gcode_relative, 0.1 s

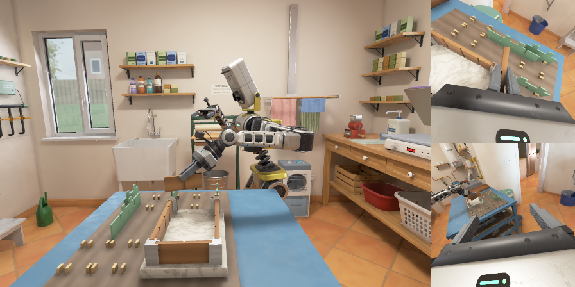R 328 -182 324, 57 81 -17, 82 -57 0, 110. L 435 565 155, 79 16 -59, 20 -98 0, 11. Base. Camera 415 1352 403, -12 -98 -17, -99 12 -2

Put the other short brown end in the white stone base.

T2 G91 G1 X-8.0 Y7.8 Z-2.1 A-0.2 B-0.1 C-4.5 S0.4
